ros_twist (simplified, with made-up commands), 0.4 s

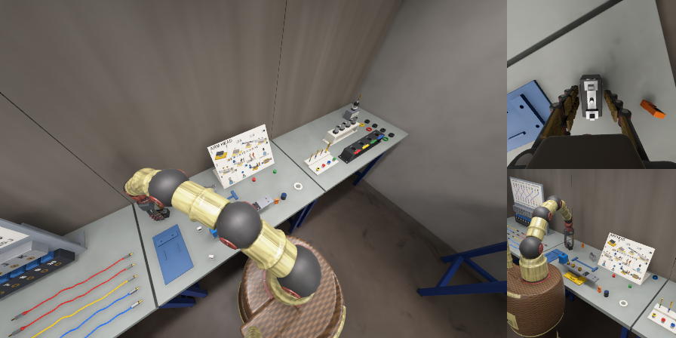R 688 375 889, 0 0 -100, 91 -41 0, 55. Base. Camera 44 156 1822, 52 -35 -78, -55 -84 1

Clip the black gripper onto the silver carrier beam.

twist: {linear: {x: 0.001, y: 0.001, z: -0.001}, angular: {x: 0.00, y: 0.00, z: 0.00}}
gripper: {position: 0.026}
cmd_vel: {linear: {x: 0.000, y: 0.000}, angular: {z: 0.000}}
